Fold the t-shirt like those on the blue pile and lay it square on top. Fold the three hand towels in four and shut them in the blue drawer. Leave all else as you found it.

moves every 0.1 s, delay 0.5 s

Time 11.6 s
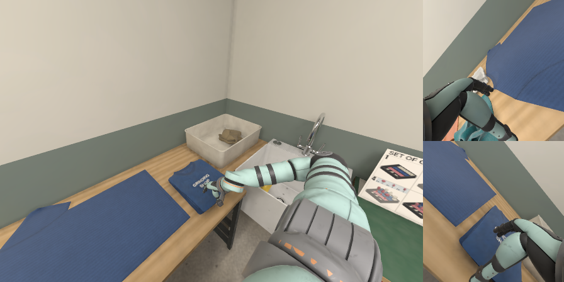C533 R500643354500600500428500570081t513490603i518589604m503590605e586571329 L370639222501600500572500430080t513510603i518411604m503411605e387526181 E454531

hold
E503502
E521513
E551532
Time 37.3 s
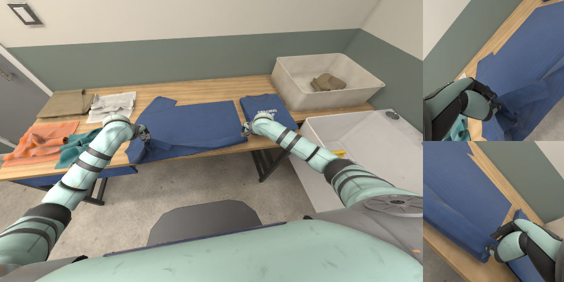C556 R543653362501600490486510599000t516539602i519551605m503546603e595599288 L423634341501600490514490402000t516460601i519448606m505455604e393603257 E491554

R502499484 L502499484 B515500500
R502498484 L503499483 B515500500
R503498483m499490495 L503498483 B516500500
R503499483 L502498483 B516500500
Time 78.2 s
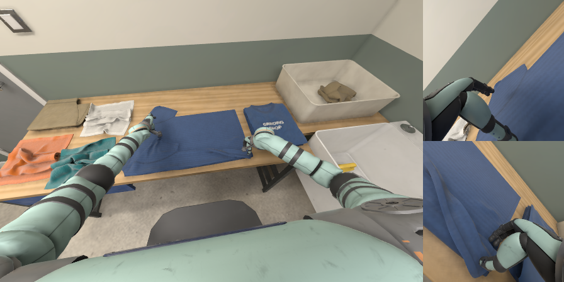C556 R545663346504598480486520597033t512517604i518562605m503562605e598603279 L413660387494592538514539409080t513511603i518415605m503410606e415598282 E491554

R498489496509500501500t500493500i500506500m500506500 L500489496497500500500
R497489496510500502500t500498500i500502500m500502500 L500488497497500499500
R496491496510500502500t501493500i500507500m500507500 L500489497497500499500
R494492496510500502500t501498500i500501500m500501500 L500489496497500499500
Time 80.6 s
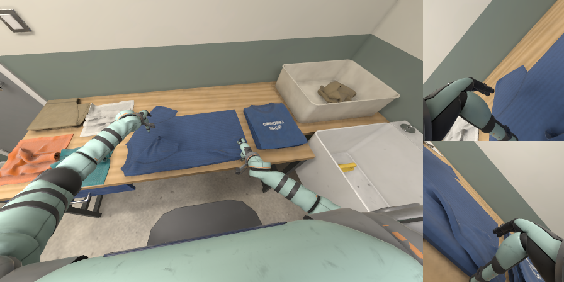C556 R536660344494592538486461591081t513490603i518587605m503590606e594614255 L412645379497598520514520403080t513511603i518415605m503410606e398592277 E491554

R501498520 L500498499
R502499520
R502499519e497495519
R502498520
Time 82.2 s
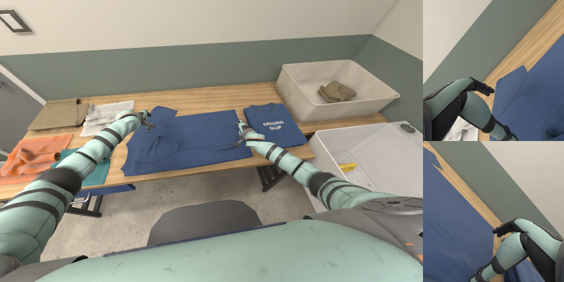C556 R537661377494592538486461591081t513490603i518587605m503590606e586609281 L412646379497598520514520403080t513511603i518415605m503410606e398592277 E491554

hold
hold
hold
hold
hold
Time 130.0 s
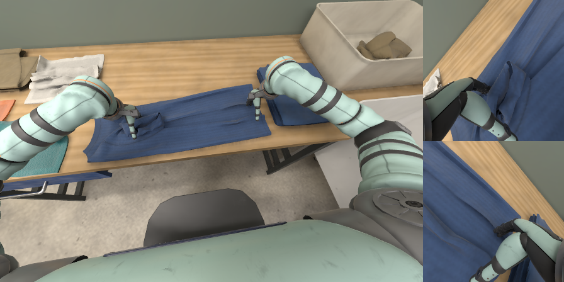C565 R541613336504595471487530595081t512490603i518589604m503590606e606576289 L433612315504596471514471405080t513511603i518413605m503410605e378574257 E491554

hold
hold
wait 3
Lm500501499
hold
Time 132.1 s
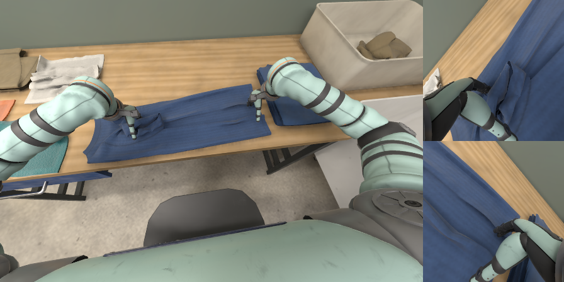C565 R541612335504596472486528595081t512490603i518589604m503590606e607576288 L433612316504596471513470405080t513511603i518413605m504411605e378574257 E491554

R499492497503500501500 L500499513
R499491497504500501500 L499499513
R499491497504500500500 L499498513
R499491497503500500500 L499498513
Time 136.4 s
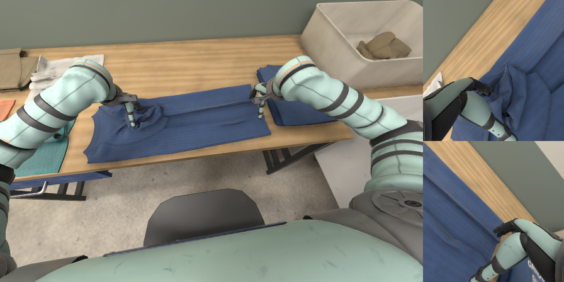C565 R540601333502600490486510599081t512490603i518589604m503590606e610572286 L431610324504596471514471405080t513511603i518413605m504410605e381574262 E491554

L501498490
L500498494
hold
hold
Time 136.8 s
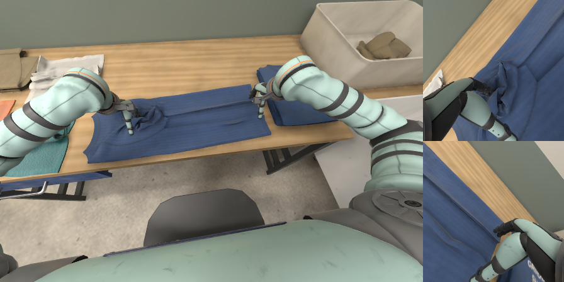C565 R540601333502600490486510599081t512490603i518589604m503590606e610572287 L432609317504596471514471405080t513511603i518413605m504410605e377572258 E491554

hold
hold
hold
hold
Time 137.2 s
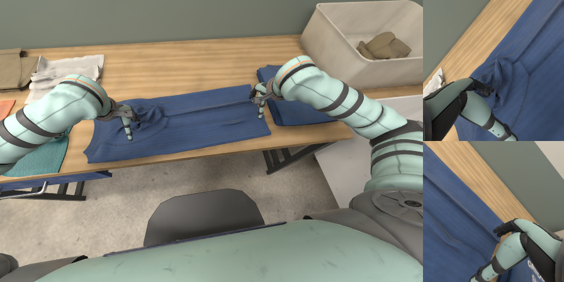C565 R540601333502600490486510599081t512490603i518589604m503590606e610572287 L432609312504596471514471405080t513511603i518413605m504410605e376571256 E491554

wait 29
L501500496
L501502493e500506496
L501504489
L501504486
L501504485
L501503484
L501502483
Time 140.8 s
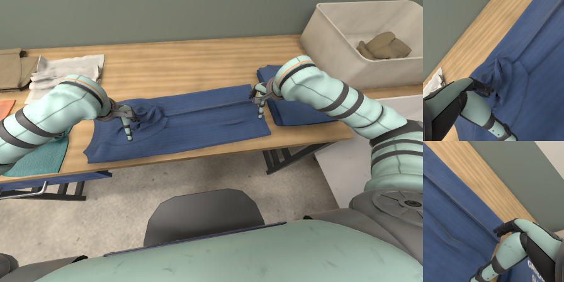C565 R540601333502600490486510599081t512490603i518589604m503590606e610572287 L432609312504596471514470405080t513511603i518413605m504410605e376571256 E491554

L502501483
L501501483
L501500483
L502499483
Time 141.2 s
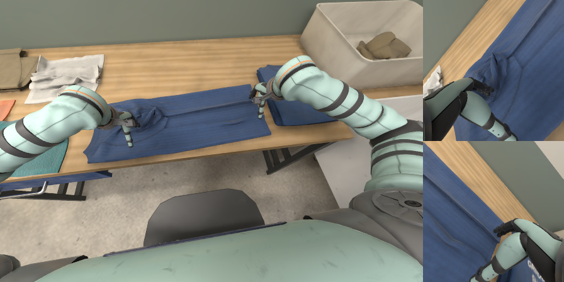C565 R540601333502600490486510599081t512490603i518589604m503590606e610572287 L433611307504596471514471405080t513511603i518413605m504410605e375573252 E491554

L501499483
L501498484e497501491
L502498485e500507492
L505498487e514538489
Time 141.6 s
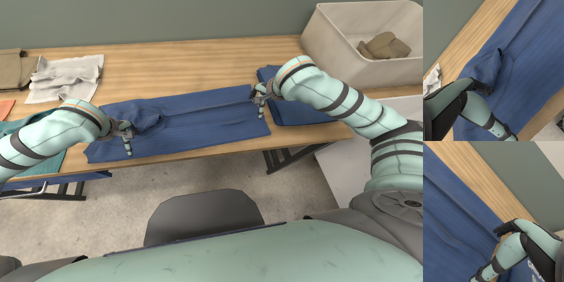C565 R540601333502600490486510599081t512490603i518589604m503590606e610572287 L433613299504596471514471405080t513511603i518413605m504410605e373572248 E491554

L502498491e529566481
L497498495500499500500e524549484
hold
hold
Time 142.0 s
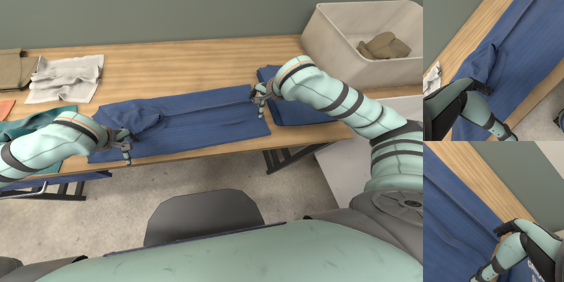C565 R540601333502600490486510599081t512490603i518589604m503590606e610572287 L434613292504596471514471405080t513511603i518413605m504410605e371572244 E491554

L500499499
hold
hold
hold
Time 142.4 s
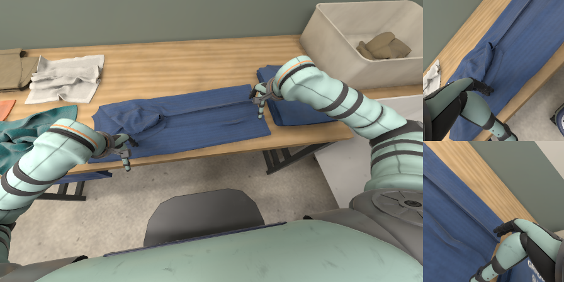C565 R540601333502600490486510599081t512490603i518589604m503590606e610572287 L434612288505596471514470405080t513511603i518413605m504410605e379590238 E491554

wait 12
R500498501500498501500m500499500 L505495498499502500500e526530501
R500497502500495501500t500501500i500499500 L508492500500504499500t500499501i500499500m500501500e550552500
R500497504501493500500 L506494502e538536500
R500497504501493500500 L502497501501501500500e515512501
R499497502 Le503503501
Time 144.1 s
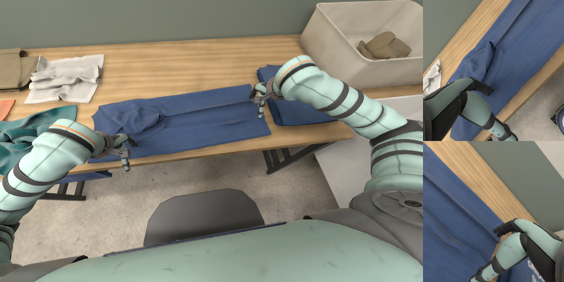C565 R540601333502600490486510599081t512490603i518589604m503590606e610572287 L434612288504596471514471406080t513511603i518413605m504410605e379590238 E491554

R499498500
hold
hold
R500499499500499500500
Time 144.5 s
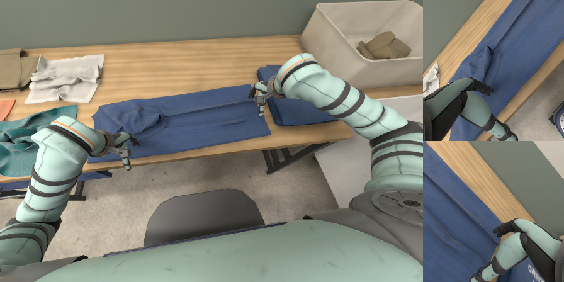C565 R540601334502600491479509597081t512490603i518588604m503589606e610572286 L436610289505595471511470405080t513509604i518412605m504411605e392604238 E491554

hold
hold
R500498499 B503497500
B513490499
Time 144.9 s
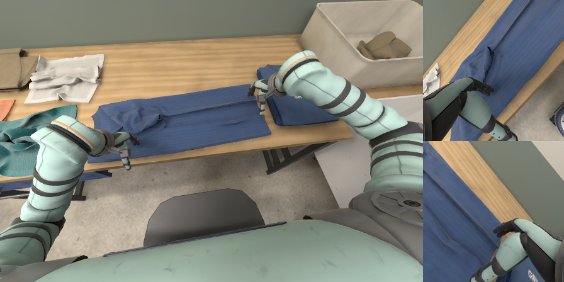C565 R540600335502600491476509597081t512491603i518588604m503589606e611572286 L436610289504596471510471405080t513509604i518412605m504411605e393605238 E491554

B524483498
B529480498
B524483499
B512491499
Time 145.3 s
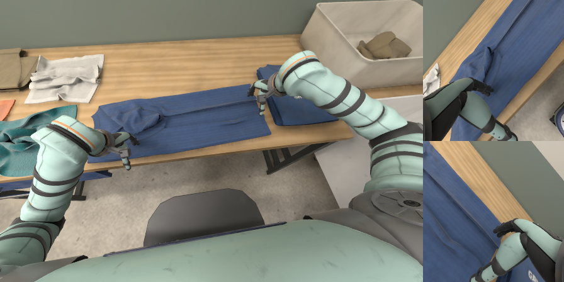C565 R539600335502600491475509596081t512491603i518588604m503589606e610573286 L436610289504596471510471405080t513509604i518412605m504411605e393605238 E491554

hold
hold
hold
hold
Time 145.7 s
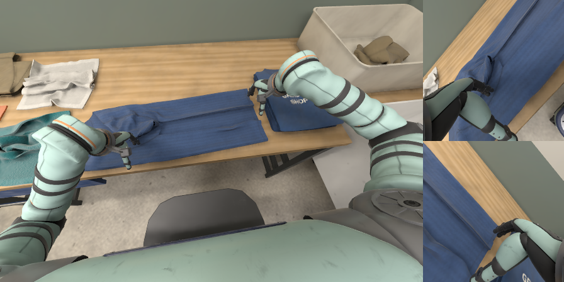C565 R540600336502600491475509596081t512491603i518588604m503589606e611573287 L436610289504596471510471405080t513509604i518412605m504411605e393605239 E491554

hold
hold
hold
hold
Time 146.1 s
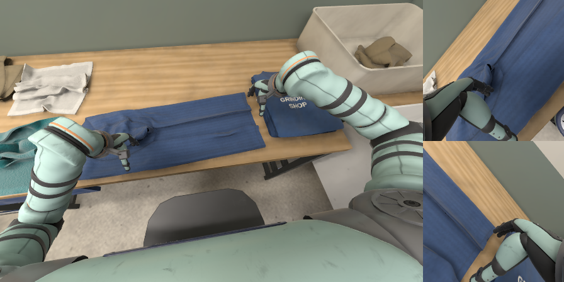C565 R539599334502600492475509596081t512491603i518588604m503589606e611572286 L436610288504596471510471405080t513509604i518412605m504411605e392605237 E491554

hold
hold
hold
hold
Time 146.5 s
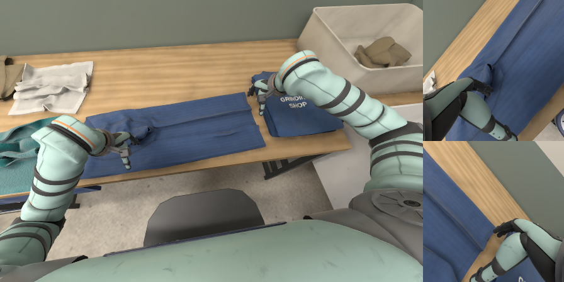C565 R539600335502600491475509596081t512491603i518588604m503589606e610572285 L436610289504595471510470405080t513509604i518412605m504411605e393604237 E491554

hold
hold
hold
hold
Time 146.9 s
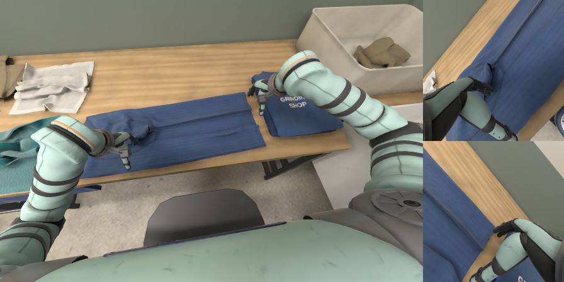C565 R540600335502600491475509596081t512491603i518588604m503589606e611573286 L436610289504596471510471405080t513509604i518412605m504411605e393605238 E491554

hold
hold
hold
hold
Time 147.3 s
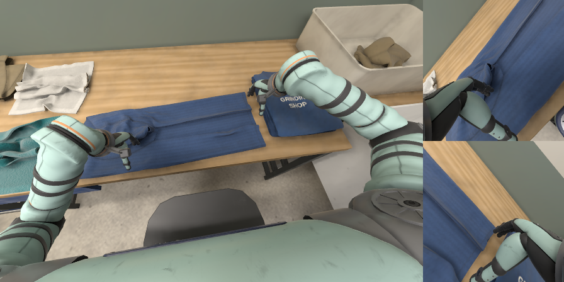C565 R540600335502600491475509596081t512491603i518588604m503589606e610572286 L436610289504596471510471405080t513509604i518412605m504411605e393605238 E491554

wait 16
R499498500500498500500t500501501i500499501m500498500 L500496503501502500500t500499501i500501501m500501500
R499498502500496500500 L501494508503504500500m500502500
R499498503501495500500 L502493512504506500500e511506507
R498498504501493501500t500502501i500498501m500498500 L502492514505508500500t500498500i500501500m500502500e511505509
R498497505500491501500 L503489516506509500500t500499500e514506511
R498497505500491501500t500502501m500498500 L505488518507510500500t500498501i500500499m500502500e518508512
R497497506501490501500t500506501i500499500m500499500 L508488519508512500500e522509513
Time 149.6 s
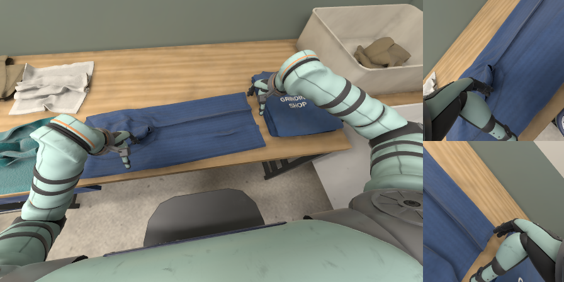C565 R539600336502600491473509596081t512491603i518588605m503588606e610573286 L436609290504596472508472404080t513509604i518412605m504412605e393605238 E491554

R497498507501488500500t500516503i500493502m500496501 L510488519508513500500m500502500e524508514
R497498507501488500500t500501500i500499500m501500500 L514488517507513500500t500495501m500501500e518503515
R497497507501488501500t500509501i500497501m500496500 L518489515505513500500t500487502i500502500m500503500e511498517
R497497508501488501500t500494498i500506498m500500499 L521491513504513499500t500499500i500499499m500502500e503493518
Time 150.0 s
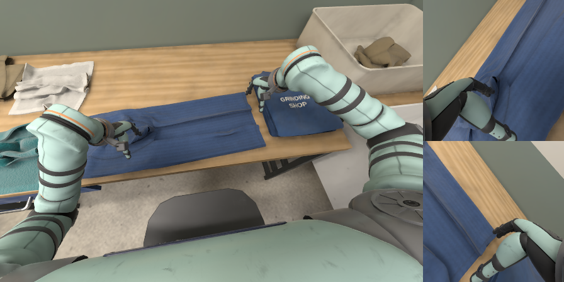C565 R539600338502600492462509592081t512492604i518585606m503586605e610574286 L437606297501598479496479402079t513507604i518417606m504414605e398607242 E491554

R497498508501488501500i500503498m500498499 L525491510503513498500t500492501i500501500m500504500e498490519
R497499507501488501500t500494499m500499500 L528492507502513499500t500505499i500493498m500501500e498488519
R496498506501488501500t500505500i500498500m500497500 L531494505502513499500t500502499i500496498m500501500e505492517
R497498506501488500500t501518501i500491502m500493500 L534495503502513498500i500495498e516499515
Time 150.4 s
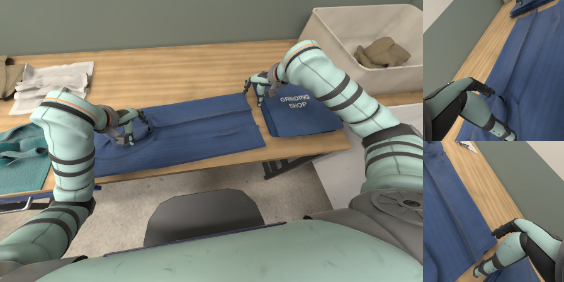C565 R537599341503600493446508584068t512501606i518580607m504584606e608575287 L443602306498599490477490403074t513504605i518418607m504415605e406609249 E491554

R497499507500488500500t501500500i500499500m500499500 L536496500502514498500t500501499i500497498m500502500e523503514
R497499507500488501500t500505500i500494500m500497500 L537497499502514498500i500497498e526504512
R496500507501488501500t500492499i500503499m500501500 L538498498502513498500t500499500i500497498m500502500e528504510
R496500506501488501500t500498499i500503500m500499500 L539499497502513498500t500497501i500494499e529504508
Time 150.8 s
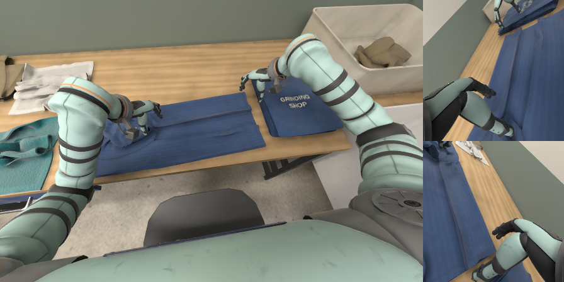C565 R536599345503600494431506572073t512497605i518582605m503582605e607577288 L454599311497600494458493410067t513499606i517421607m504418605e406605257 E491554

R496500506501488501500t500504500i500499500m500497500 L540499496502513498500t500485501i500502500m500505500e528503507
R496501506501488501500t500499500i500500499m500499500 L539500495502513499500t500499500i501497498m500502500e519497510
R497502506501488500500t500508500i500494500m500496500 L539501494501513499500t500500499i501500498m500502500e514493512
R496502506501488500500t500496499i500500499m500501500 L538502495501512499500t500504499i500497499m500501500e511490514
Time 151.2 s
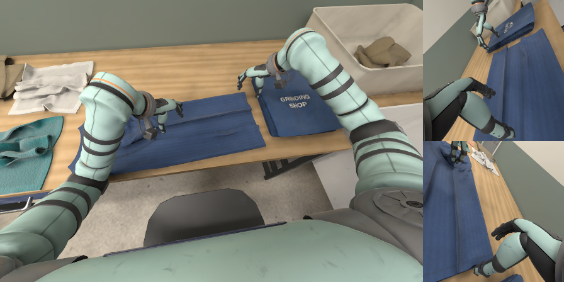C565 R535599348503600495419505558060t513505606i518577606m503578605e603577290 L470598312498600497439497420068t513502605i517421607m504420605e414604263 E491554

R495501506501488501500t500503500i500498500m500498500 L537502495500512499500t500489500i500502500m500505500e507487517
R496502506501488501500t500496500i500500499m500501500 L536503494500512499500t500500499i500497499m500501500e506484519
R496502506501488500500t500499500m500499500 L536504494500512499500t500501500i500500499m500501500e506483519
R496502505500488500500i500499500 L535504495500512499500e508481518
